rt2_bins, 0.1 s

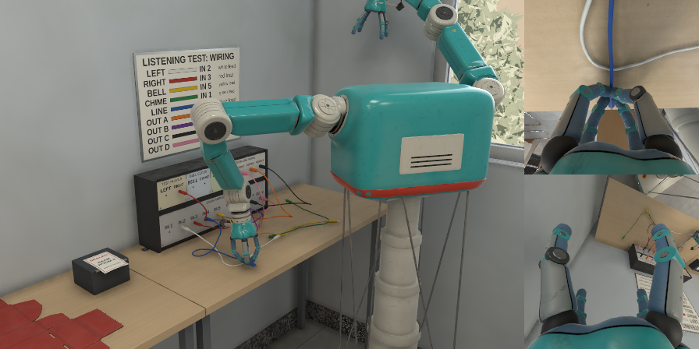R 479 -90 1448, 14 10 -98, -17 98 7, 126, tips 0 -73 123, 72 0 123, 0 72 123, -72 0 123. L 65 481 788, -13 -10 -99, 97 -22 -11, 5, tips 0 5 120, 8 0 121, 0 -13 123, -12 0 123. Base. Camera -1316 776 1485, 93 -23 -29, -24 -97 -1

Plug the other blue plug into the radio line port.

0 128 128 128 128 128 128 0 128 128 128 128 128 128 128 128 128 128 128 128 127 128 135 128 128 128 255 128 128 128 128 128 128 128 128 128 128 128 128 128 128 128
